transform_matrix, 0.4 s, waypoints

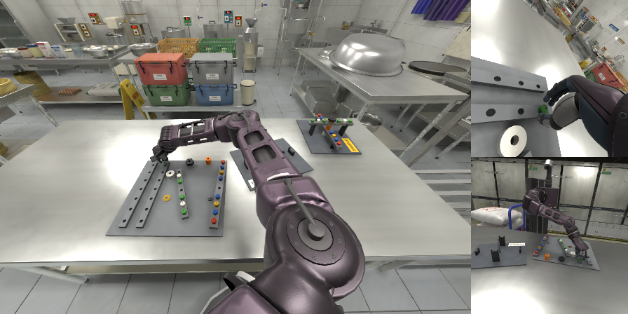R 639 -254 41, 4 1 -100, 100 3 4, 21, tips 13 21 103, 20 55 104, 5 55 104, -8 34 55, -18 33 50. Base. Head -52 44. Camera 102 -67 535, 44 -57 -70, -79 -61 0
matrix: -0.028 0.999 0.044 0.639 1.000 0.028 0.006 -0.254 0.004 0.044 -0.999 0.041; gripper: 0.021; thumb: 0.013 0.021 0.103; index: 0.020 0.055 0.104; middle: 0.005 0.055 0.104; ring: -0.008 0.034 0.055; little: -0.018 0.033 0.050
base: 0.000 0.000 0.000
head: -0.909 0.770

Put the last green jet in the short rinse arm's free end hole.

matrix: -0.028 0.999 0.043 0.639 1.000 0.028 0.007 -0.254 0.006 0.044 -0.999 0.033; thumb: 0.013 0.020 0.104; index: 0.020 0.058 0.105; middle: 0.005 0.059 0.105; little: -0.017 0.033 0.050
